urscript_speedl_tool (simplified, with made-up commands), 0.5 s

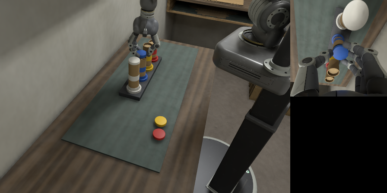R 16 529 911, -6 100 1, -99 -6 10, 43, tips 0 -28 174, 30 20 175, 0 39 179, -30 20 175. Base. Camera 720, 3 67 74, 100 -5 0

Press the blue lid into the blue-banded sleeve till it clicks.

speedl(in_tool([0.001, -0.003, 0.037, 0.00, 0.00, 0.00]), a=5)
rq_move(207)
set_thumb([0.000, 0.000, 0.000])
set_index([0.000, 0.000, 0.000])
set_middle([0.000, 0.000, 0.000])
set_ring([0.000, 0.000, 0.000])
set_base([0.000, 0.000, 0.000])
